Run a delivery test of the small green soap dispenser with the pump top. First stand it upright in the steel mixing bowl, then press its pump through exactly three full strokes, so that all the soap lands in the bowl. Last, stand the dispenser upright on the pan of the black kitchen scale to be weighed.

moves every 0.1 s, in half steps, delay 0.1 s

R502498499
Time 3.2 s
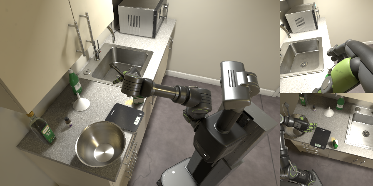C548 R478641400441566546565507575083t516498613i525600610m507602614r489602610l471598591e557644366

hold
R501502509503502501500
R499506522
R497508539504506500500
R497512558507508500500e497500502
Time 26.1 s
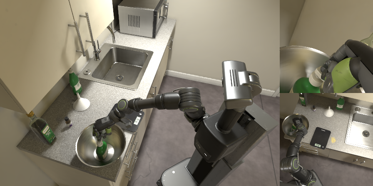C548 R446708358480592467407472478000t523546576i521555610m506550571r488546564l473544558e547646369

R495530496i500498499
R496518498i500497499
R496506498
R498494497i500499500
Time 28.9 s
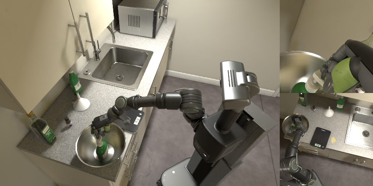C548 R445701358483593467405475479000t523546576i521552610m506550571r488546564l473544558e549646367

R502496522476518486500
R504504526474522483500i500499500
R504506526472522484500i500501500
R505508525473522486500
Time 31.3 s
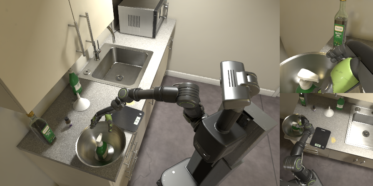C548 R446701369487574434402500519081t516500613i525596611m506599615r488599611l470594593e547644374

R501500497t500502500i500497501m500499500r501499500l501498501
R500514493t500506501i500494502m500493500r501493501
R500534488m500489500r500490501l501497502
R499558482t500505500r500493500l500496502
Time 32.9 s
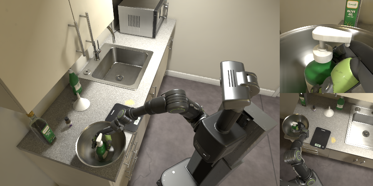C548 R444730357487575435402500520063t516511613i525590612m506591615r489591611l471590595e535651371

Rt500505500i500497501r500495500
Rt500504500m500495500r500495500l500499500
Rt500504500i500495501m500495500r500495500l500502500
Rm500495500r500495500
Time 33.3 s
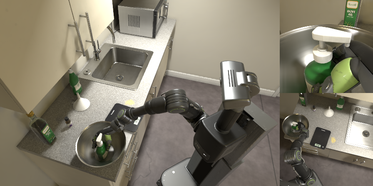C548 R444729357487575435402500520055t516515613i525587613m506585615r489585611l471586596e535651371

Rt500498500m500495500r500495500l500505498
Ri500496501m500495500r500495500
Ri500496501m500495500r500495500
Ri500495501m500494500r500495500l500503499
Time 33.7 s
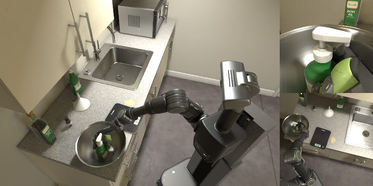C548 R444729357487575435402500520050t516514614i525582614m506579615r489579611l471591594e535651371

Ri500495500m500499500r500495500l500503498
Rr500495500
Ri500494500r500495500
Rt500510499i500497500m500496499l500499501
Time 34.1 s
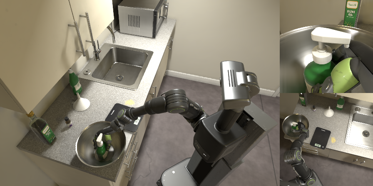C548 R444729357487575435402500520047t516513613i524575614m506577615r489574611l471593593e535651371

Rt501521497i500494500m500494499r500498500l500498501
Rt502530493i499489499m500492498r500497499
Rr500496499l500499500
Rt502528493i499486498m500491498
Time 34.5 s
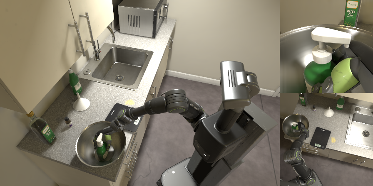C548 R444730357487575435402500520043t516516613i524575614m506576614r489573611l472591594e535651371

Rr500496499
Rl500504499
Rl500504498
hold
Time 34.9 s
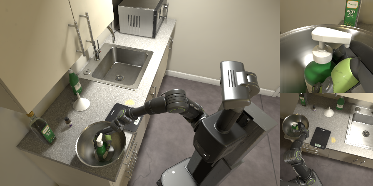C548 R444730357487575435402500520043t516516613i524575614m507575614r489573611l471592594e535651371

Rr500497500l500503499
hold
hold
R502496499
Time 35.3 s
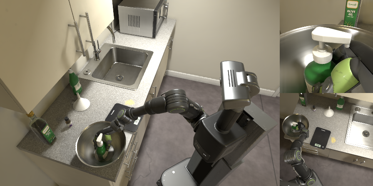C548 R444730357487575435402500520043t516516613i524575614m507576614r489574611l471596592e535651371

hold
hold
R502480499
R502460499
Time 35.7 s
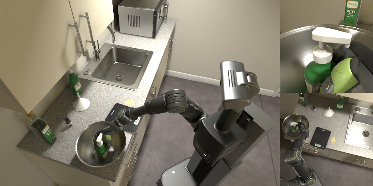C548 R444729357487575435402500520043t516516613i524575614m507576614r489574611l471596592e536651371

R503434501
R504414500
R504394500e546480492
R505386504e545486485
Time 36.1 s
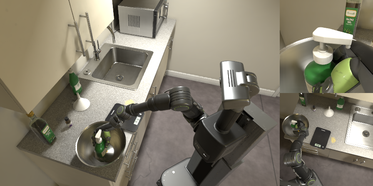C548 R444718357487575435402500520043t516516613i524575614m507576614r489574611l471596592e541647372

R508388521500502500500e541488490
R510398545500506500500e533486501
R517428576500510500500t504528493r500495499e525486515
R521460599500512500500e516486528
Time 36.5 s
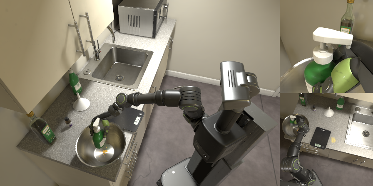C548 R445695363485575435403500522043t516516613i524575614m507576614r489574611l471596592e550644371

R524484611500512500500e510486536
R525494613498512501500e501492525
R528504611500514500500e490502506
R532510606500514500500e484506500
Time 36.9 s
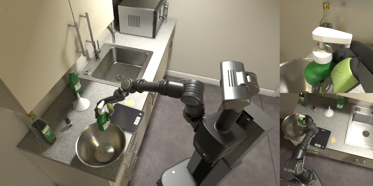C548 R449692386479574436405500531043t517516613i524575614m507575614r489573611l471596592e551642376

R540520600500512500500e479508496
R550534596500512500500e474510495
R556546588502512499500e472510496
R559556581502512499500e474508506
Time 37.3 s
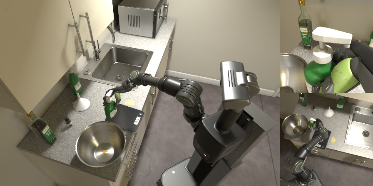C548 R457698407474574438408500539043t517516613i524575614m507575614r489573611l471596592e546644375

R554564568500510500500e467512515
R547572556500508500500e460514519
R529566534e464512519
R513552513502502499500
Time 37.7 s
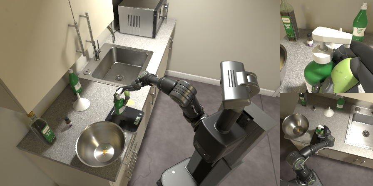C548 R466709419470574440411500545043t517516613i524575614m507575614r489573611l471596592e541646378

R504530500
R503510498
hold
hold
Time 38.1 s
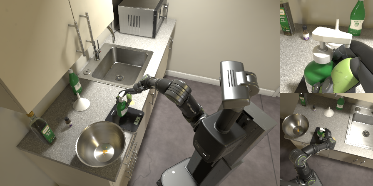C548 R468717421470575441411500546043t517516613i524575614m507575614r489573611l471596592e538647380

hold
hold
hold
hold
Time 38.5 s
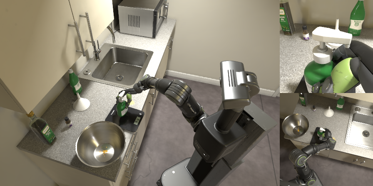C548 R468717421470575441411500546043t517516613i524575614m507575614r489573611l471596592e538647380

hold
hold
R502512499
R500526500
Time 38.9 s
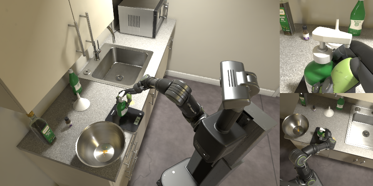C548 R468717421470575441411500546043t517516613i524575614m507575614r489573611l471596592e538647380

R498534501
R498530504
R499524503
R502518499
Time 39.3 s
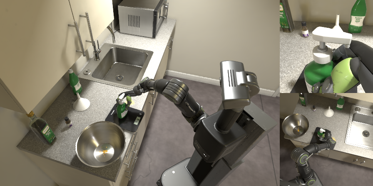C548 R467724422470575441411500546043t517516613i524575614m507575614r489573611l471596592e535648384

hold
R502500499
R502498499
hold
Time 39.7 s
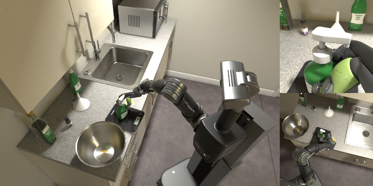C548 R467726422470575441411500546043t517516613i524575614m507575614r489573611l471596592e534648385

hold
hold
hold
Rt502528493m499491498r500497500
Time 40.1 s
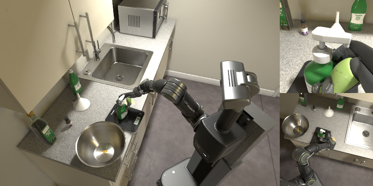C548 R467726422470575441411500546043t517516613i524575614m507575614r489573611l471596592e534648385

hold
hold
Rt501516497i500492499m500495499r500498500
Rt500501500i500499500m500499500r500499500
